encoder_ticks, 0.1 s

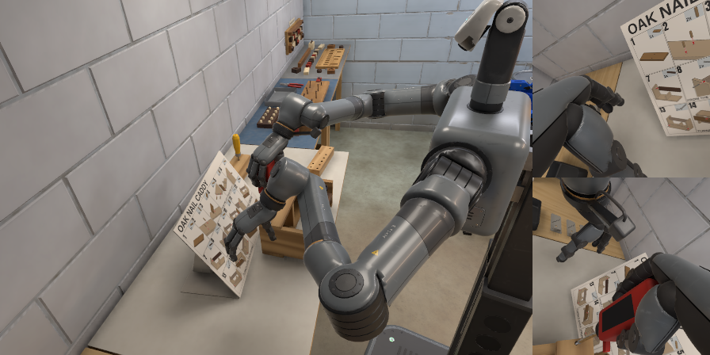R joints 67 29 -56 105 64 -64 14, 522 153 307, 6 9 -99, 35 93 11, 33, tips -1 19 121, 25 63 123, 6 72 124, -14 68 121. L joints 20 79 -34 137 37 -98 106, 481 319 232, 1 0 -100, -65 -76 0, 96, tips 16 10 123, 29 -102 125, 6 -104 124, -18 -104 121. Torso joints 774. Base. Camera 53 839 892, 47 -68 -57, -85 -52 -8
2806,2372,1413,3240,2775,1324,2206,33,-1,19,121,25,63,123,6,72,124,-14,68,121,2278,2944,1662,3601,2473,931,3253,96,16,10,123,29,-102,125,6,-104,124,-18,-104,121,774,0,0,2048

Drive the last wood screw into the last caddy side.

2798,2369,1403,3230,2769,1329,2207,17,20,72,98,23,40,113,6,52,118,-13,59,119,2282,2941,1660,3595,2474,931,3249,96,17,10,122,28,-103,125,6,-104,124,-18,-104,121,774,0,0,2048
